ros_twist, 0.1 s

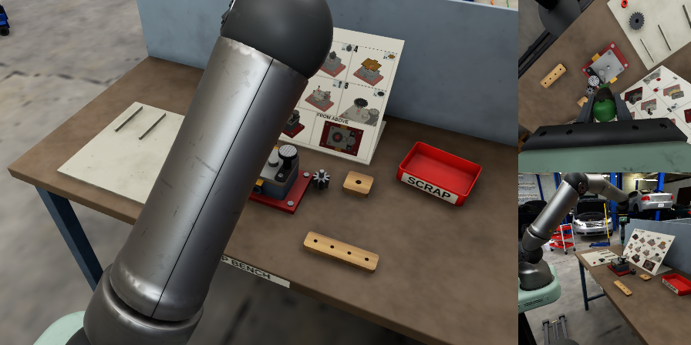R 615 65 282, 0 0 -100, 55 84 0, 33. Camera -47 -217 741, 64 31 -70, 43 -90 -1

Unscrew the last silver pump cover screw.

twist: {linear: {x: 0.053, y: -0.063, z: -0.014}, angular: {x: 0.08, y: 0.04, z: -2.08}}
gripper: {position: 0.000}
